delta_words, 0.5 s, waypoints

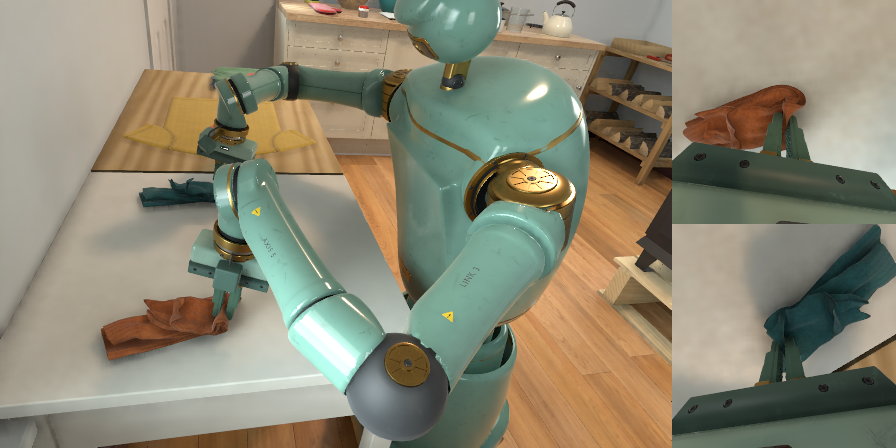R -196 481 852, -17 99 1, -98 -17 11, 6. L -110 481 485, -16 99 1, 98 16 -7, 8. Base. Camera 1280, 7 54 84, 99 -12 0

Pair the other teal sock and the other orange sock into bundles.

R right 32 up 13 away 12 tipnear 1 ccw 1 tipright 8 close 6 L right 31 up 13 away 14 ccw 1 tipright 7 open 1
